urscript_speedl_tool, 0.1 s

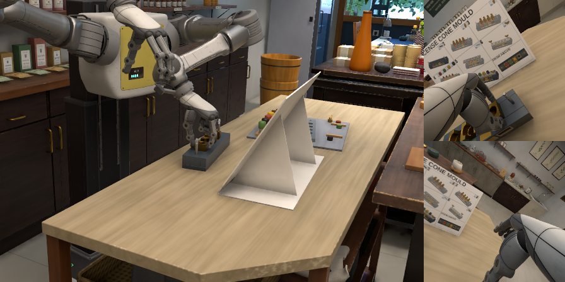R -134 193 1083, 0 100 0, 82 0 -58, 104, tips 9 -10 133, 25 112 135, 6 113 135, -11 113 131. L -11 437 1320, 0 100 0, -96 1 28, 18, tips 15 -26 134, 16 -73 136, 7 -49 68, -11 -47 60. Base. Camera 1337, 1 31 95, 100 -4 0

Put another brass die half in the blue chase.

speedl(in_tool([0.000, 0.000, 0.000, 0.00, 0.00, 0.00]), a=5) # right
rq_move(0) # right
set_thumb([0.000, 0.000, 0.000]) # right
set_index([0.000, 0.000, 0.000]) # right
set_middle([0.000, 0.000, 0.000]) # right
set_ring([0.000, 0.000, 0.000]) # right
speedl(in_tool([0.004, -0.003, 0.008, 0.00, 0.00, 0.00]), a=5) # left
rq_move(245) # left
set_thumb([0.000, 0.158, 0.049]) # left
set_index([-0.027, -0.154, 0.050]) # left
set_middle([0.000, 0.000, 0.000]) # left
set_ring([0.000, 0.000, 0.000]) # left
set_base([0.000, 0.000, 0.00])
